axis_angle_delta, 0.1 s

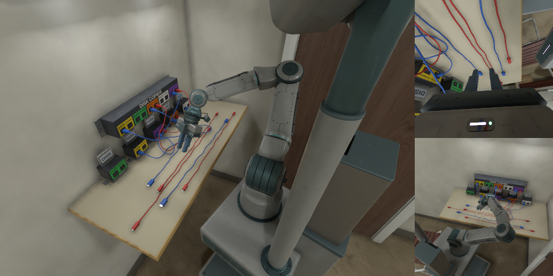R 424 33 113, 5 50 -87, -100 8 -1, 25. Base. Camera -93 442 676, 52 -58 -62, -77 -64 -4

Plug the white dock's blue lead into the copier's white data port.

position: -0.9 5.1 -1.6; rotation: 0.05 0.06 1.00 7.0
base: 0.0 0.0 0.0
